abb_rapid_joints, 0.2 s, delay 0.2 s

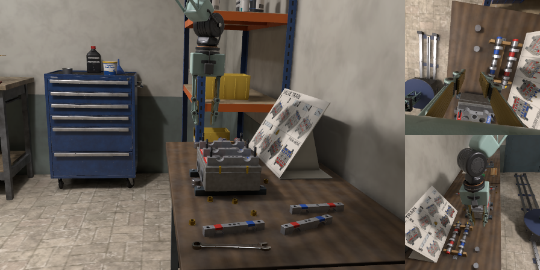R joints 50 58 74 0 50 -50, 641 -726 166, -2 1 -100, 1 -100 -1, 48. Torso joints 224. Base. Camera -716 -543 427, 96 -13 -23, -12 -99 3
MoveAbsJ [49.8,57.7,73.8,-0.5,49.6,-50.1], vmax, fine, tool0;
g_MoveTo 47.6;
Set_torso [224.3];
Set_base [0.0,0.0,0.0];

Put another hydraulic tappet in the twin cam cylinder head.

MoveAbsJ [46.6,64.5,64.5,0.1,51.0,-47.4], vmax, fine, tool0;
